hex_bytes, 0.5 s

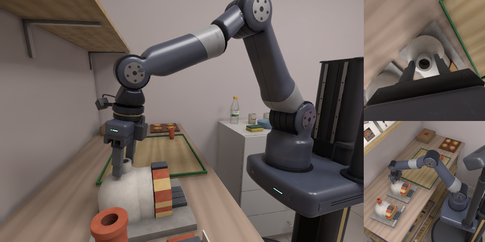R -146 198 396, -17 99 3, 16 0 99, 52. Base. Camera 335, 0 22 98, 100 1 0

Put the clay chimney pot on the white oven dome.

82882F678800800800871800800800
